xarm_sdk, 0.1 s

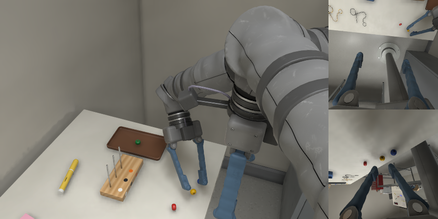R 464 -161 53, -26 65 -71, -91 -42 -5, 34. L 414 38 305, 0 0 -100, -37 -93 0, 124. Camera 520 381 724, 4 -79 -62, -100 -5 0
right.set_servo_cartesian([464.3, -160.9, 52.7, -176.1, 44.2, -62.2])
right.set_gripper_position(231)
left.set_servo_cartesian([414.3, 37.9, 305.4, 179.9, 0.0, -21.7])
left.set_gripper_position(850)

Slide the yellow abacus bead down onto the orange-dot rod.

right.set_servo_cartesian([463.1, -159.4, 42.2, -179.4, 44.9, -66.1])
left.set_servo_cartesian([414.3, 37.8, 305.3, 179.9, 0.0, -21.7])
